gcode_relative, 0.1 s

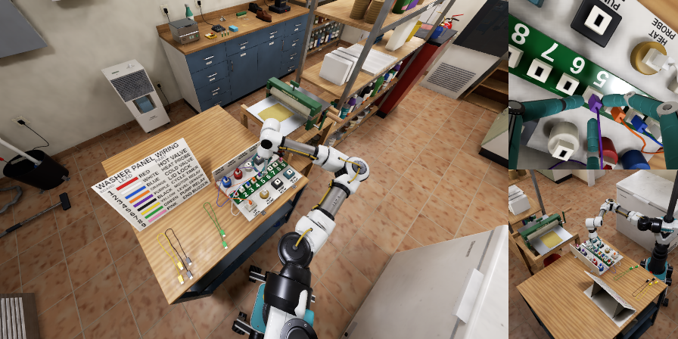R 316 -595 83, 9 14 -99, 49 86 16, 27, tips 0 -20 199, 17 10 200, -18 10 199. Base. Head -71 56. Camera 179 -78 901, 18 -53 -83, -95 -32 0

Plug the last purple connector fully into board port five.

G91 G1 X0.0 Y0.0 Z0.3 A-0.3 B0.1 C0.1 S27.0
